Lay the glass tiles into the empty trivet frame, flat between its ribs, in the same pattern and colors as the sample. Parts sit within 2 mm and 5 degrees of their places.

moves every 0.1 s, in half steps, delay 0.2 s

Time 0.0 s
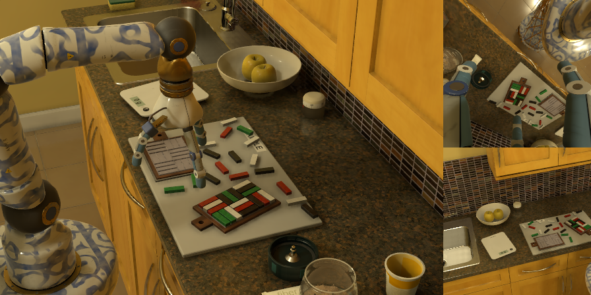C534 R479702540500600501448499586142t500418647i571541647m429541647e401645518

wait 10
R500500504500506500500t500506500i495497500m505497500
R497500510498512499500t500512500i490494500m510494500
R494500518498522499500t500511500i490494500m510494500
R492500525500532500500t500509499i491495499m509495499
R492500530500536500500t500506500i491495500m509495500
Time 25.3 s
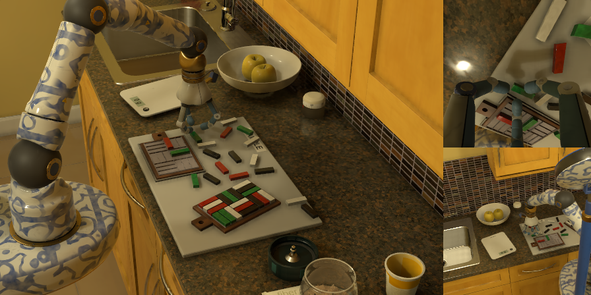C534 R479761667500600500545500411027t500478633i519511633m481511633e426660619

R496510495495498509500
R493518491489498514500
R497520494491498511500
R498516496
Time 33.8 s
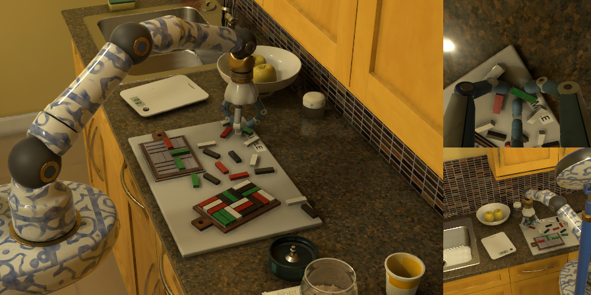C534 R510766674500600500575500434028t500479632i519511633m481511633e448681626

Rt500505501i495498500m505497500
hold
Ri495497499
Rt500504499i495497499m505497499
Rt500504500i495497500m505497500
Rt500504500i498499500m502499500
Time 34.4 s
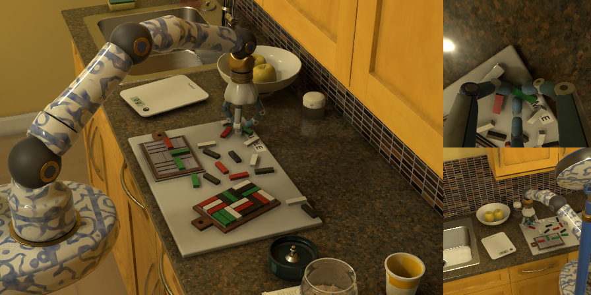C534 R510766674500600500575500434017t500483633i515508633m485508633e448681626

Rt500500499i498499498m503499498
hold
R500498500i497499497
R500490500i497500498
R494480499500496500500
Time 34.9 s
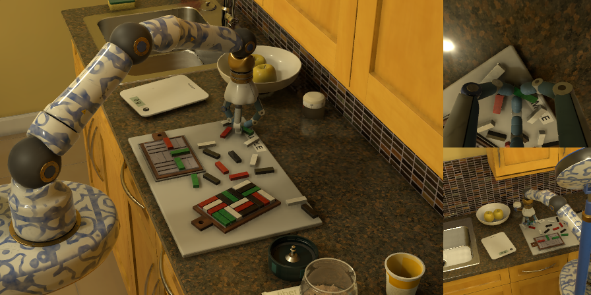C534 R510766674500600500575500434014t500485632i514507633m487507633e448681626

R483472493500488500500m502500498
R463470485500478500500
R443472478500470500500
R432478474500466500500
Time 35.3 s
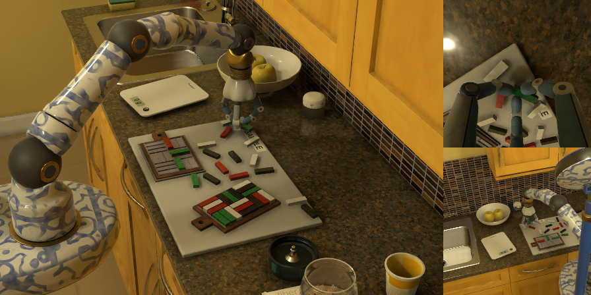C534 R509762673500600500578500437015t500485632i514507633m486507633e447678625

R427490473499466502500
R427498473499466502500
R427500473499466502500
R427498473499466502500
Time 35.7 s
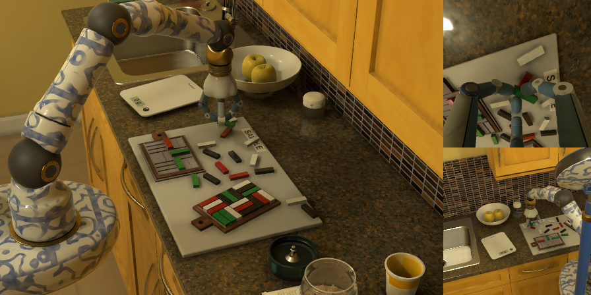C534 R495758668500600500591500458015t500485632i514507633m486507633e437665619

R429498474499466502500
R429498474499466502500
R427500473499466502500
R427500473499466502500
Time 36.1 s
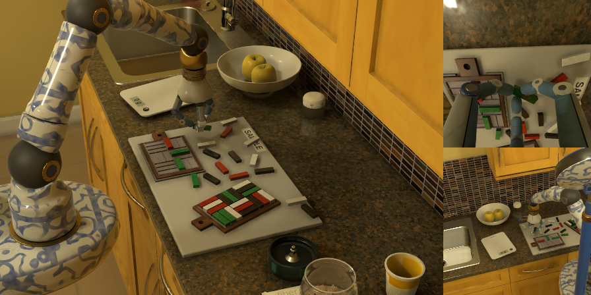C534 R479758662500600500598500482015t500485632i514507633m486507633e428656611

R427498473499466502500
R429500474499466502500
R432504474500466500500
R443508478500470500500
